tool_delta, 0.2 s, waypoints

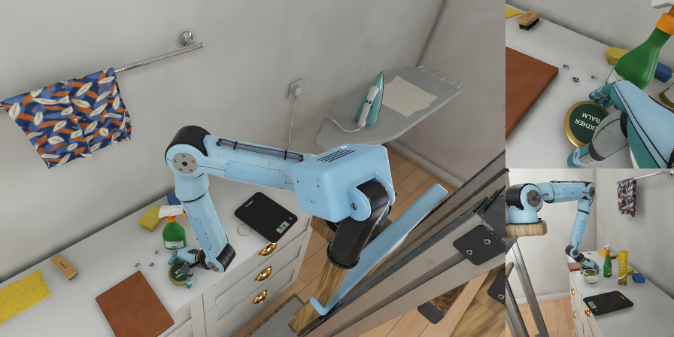R -184 1111 587, -29 94 -18, -64 -5 77, 94, tips 15 -8 124, 21 102 125, 4 102 125, -13 102 121, -28 101 104. Camera 1137, 4 70 71, 100 -6 0

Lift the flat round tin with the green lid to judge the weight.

R500500501500500500499t500501500i500499500m500500500r500498500l500501499
